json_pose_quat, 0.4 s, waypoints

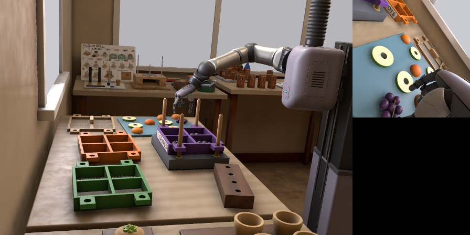R 490 -171 63, 0 0 -100, 92 39 0, 35, tips 13 6 105, 13 73 106, 5 36 62, -8 34 55. Base. Camera 475 1317 420, 3 -97 -25, -100 -4 7
{"arm": {"position": [0.490, -0.171, 0.063], "rotation": [0.001, 0.552, 0.834, 0.001], "gripper": 0.035, "thumb": [0.013, 0.006, 0.105], "index": [0.013, 0.073, 0.106], "middle": [0.005, 0.036, 0.062], "ring": [-0.008, 0.034, 0.055]}, "base": [0.000, 0.000, 0.000]}

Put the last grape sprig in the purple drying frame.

{"arm": {"position": [0.490, -0.173, 0.053], "rotation": [-0.001, 0.755, 0.655, 0.001], "gripper": 0.036, "middle": [0.005, 0.036, 0.061]}}
